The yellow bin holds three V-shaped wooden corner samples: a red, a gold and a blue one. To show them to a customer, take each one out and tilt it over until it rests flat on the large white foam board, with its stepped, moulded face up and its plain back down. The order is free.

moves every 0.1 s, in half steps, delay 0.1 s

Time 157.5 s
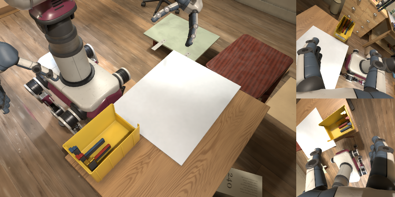C555 R419617341531594489414523455126t500425645i523574647m500574647r477574647e323566333 L522623413447552434416461537126t500576645i523426647m500426647r477426647e516529481

hold
Li500498499r500498499
Li500490495r500490495
Li500486493r500486493
Li500480489r500480489
Li500485491r500485491
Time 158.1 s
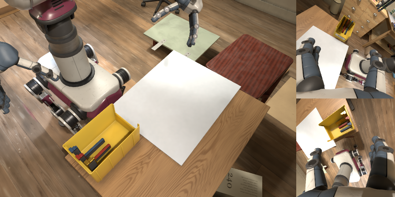C555 R419617341531594489414523455126t500425645i523574647m500574647r477574647e323566333 L522623413447552434416461537126t500576645i523412640m500426647r477412640e516529481

L500500500i500487491r500487491
Li500491493r500491493
hold
Lt500499500m500501500
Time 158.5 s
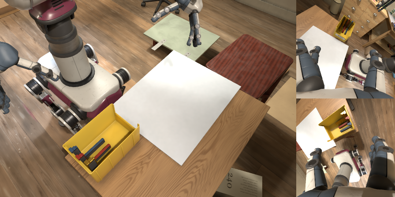C555 R419617341531594489414523455126t500425645i523574647m500574647r477574647e323567333 L522623413447552434416461537126t500576645i523399630m500426647r477399630e516529481

R500496498 L498500476502494512500t500491500m500509500
R496490496 L493502436503484532500t500488500m500512500
R492480490500502500500 L490508408505476546500t500489500m500511500
R488468484500504500500e492520500 L488510398505474552500t500491499m500511499
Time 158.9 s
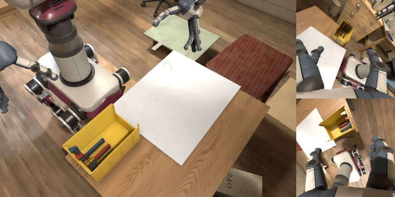C555 R418614340531594489413523456126t500425645i523574647m500574647r477574647e322568334 L520624402444544430422444528110t500565645i523398630m500438647r477398630e519534475

R484456482500504500500e494520502 L484508396507472554500t500493500m500511500
R482454480500504500500e494514502 L480508398509472556500t500494500m500511500
R484452480500504500500e494504502 L476506400511472554500t500494500m500512500
R484456482500504500500e498500502 L474502403511472554500t500493499m500512500
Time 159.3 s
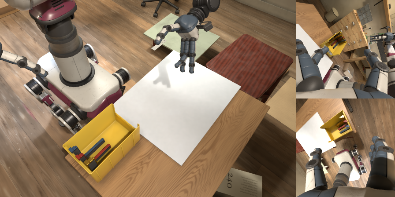C555 R415606336531594488412523458126t500425645i523574647m500574647r477574647e321571334 L516625383444528422443419512092t500559646i523398630m500449647r477398630e521543467

R486464486500504500500e498500500 L470498407513472554500t500492499m500512500
R490476488e502500500 L466498411515472554500t500492500m500512500
R496488492e502500498 L462494415519472554500t500491500m500512500
L457490419521474552500t500491500m500512500
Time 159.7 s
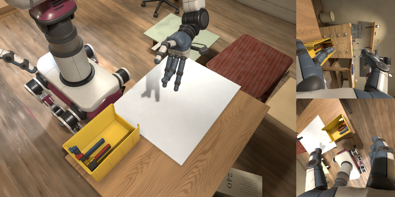C555 R412599333531594487412523460126t500425645i523574647m500574647r477574647e320571334 L509624361452516414483402491067t500549645i523398630m500465647r477398630e519551456

L451486425523476552500t500490500m500512500
L447482429525478552500t500491500m500512500e473490463
L443480435527478551500t500489500m500507500
L439482439529480549500t500488500m500505500
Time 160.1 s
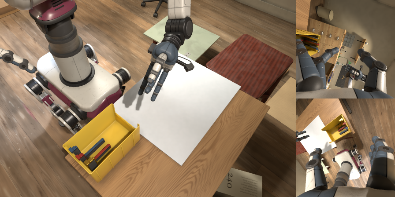C555 R412599333531594487411523460126t500425645i523574647m500574647r477574647e320571334 L498620346461516410522406474043t500539645i523398630m500478647r477398630e513549448

L437488445533484547500t500488500m500504500
L439492449537486545500t500488500
L437498455541488541500t500487500
L433504459545490539500t500496499m500508498e453476463
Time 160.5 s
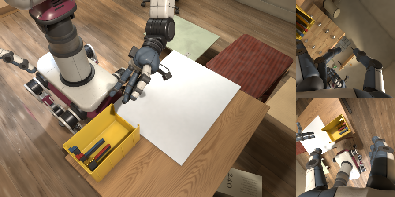C555 R412599333531594487411523460126t500425645i523574647m500574647r477574647e320571334 L484619335463528411554429455026t500526645i523398630m500482647r477398630e506545442

L433510463547494537500t500489496i500503502m500519492r500503502e447480459
L437512465545496535500t500497499i500500499m500503499r500500499e441484457
L448510473538496527500t500491498i500501501m500506498r500501501e445490459
L464508483528496519500t500500501i500497498m500489504r500497498e451490469
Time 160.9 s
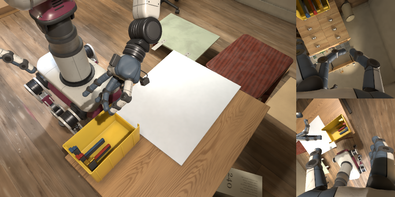C555 R412599333531594487412523460126t500425645i523574647m500574647r477574647e320571334 L471622329458546422569460439010t500519643i523399630m500491644r477399630e494542434

L482506492516498510500t500501502m500491503
L494502496t500503502
L498500500502500502500
hold
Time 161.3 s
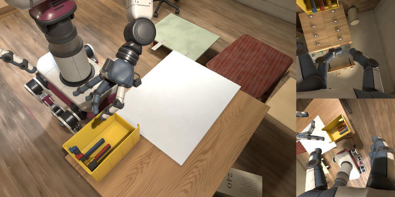C555 R412599333531594487412523460126t500425645i523574647m500574647r477574647e320571334 L468623327456550425571468437018t500519645i523398630m500483646r477398630e490541431

hold
L500504500
R502512500500500502500e504512496 L500516500e530524507
R502532498502500502500e510534490 L502536500500500502500e554548509
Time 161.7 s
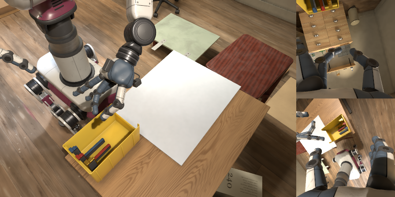C555 R412600334530594487411523460126t500425645i523574647m500574647r477574647e320572334 L468624327456550425571468437019t500520645i523398630m500483647r477398630e492543431

R504550496502500502500e510556488 L504554498e564566507
R504558496502500502500e510564488 L502560496502500502500e564572505
R500552498e510564488 L500552500e560568503
R500544500e510562488 L502542500e556560505
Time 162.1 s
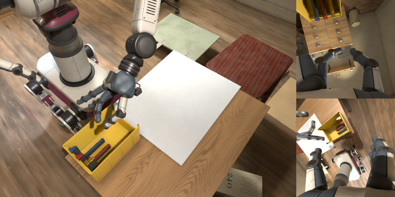C555 R413610333529595489411522460126t500425645i523574647m500574647r477574647e322581332 L468635327455550426572470437019t500520645i523398630m500482647r477398630e502554432

R500540500e510562488 L500536500e554560505
R500536502e512562488 L498534500e558566507
R498528502498500498500e512560488 L498524502498500500500e564570511
R496514504e510548490 L500506502496500498500e560564517
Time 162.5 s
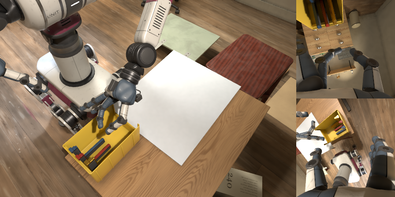C555 R413619333530595488411523460126t500425645i523574647m500574647r477574647e325598329 L468643327456550425572470437019t500520645i523398630m500482647r477398630e518572434

R496500504 L498494502e534534513
Le508506504
R498500502500500500500
hold
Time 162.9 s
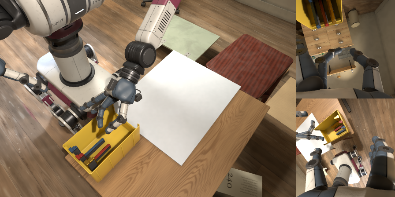C555 R412618334530594487411523460126t500425645i523574647m500574647r477574647e325601329 L468641328456549425571468438019t500520645i523398630m500482647r477398630e523576435

hold
R500500500 L488508490504498496500
L472512479508496494500e484516474
L467518471510496492500e477516466
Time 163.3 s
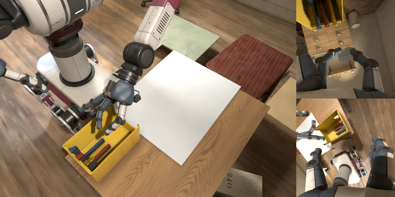C555 R412619334530594487411523460126t500425645i523574647m500574647r477574647e325601329 L465644326458552426571469437019t500520645i523398630m500482647r477398630e521578433

L471514471510496492500e473508465
L480508484506496496500e480502478
R500500500 Le492500492
hold
